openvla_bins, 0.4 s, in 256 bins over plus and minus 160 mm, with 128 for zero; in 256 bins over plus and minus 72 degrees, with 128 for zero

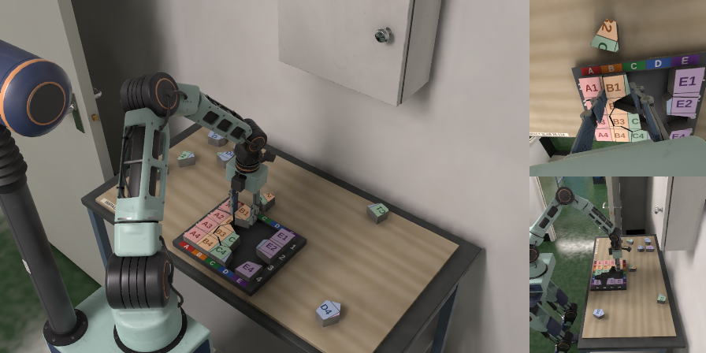R -59 99 1739, -8 71 70, 84 42 -33, 51. Base. Camera 2094, -3 -76 -65

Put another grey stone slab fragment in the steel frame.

128 130 131 128 128 128 122 128 128 128
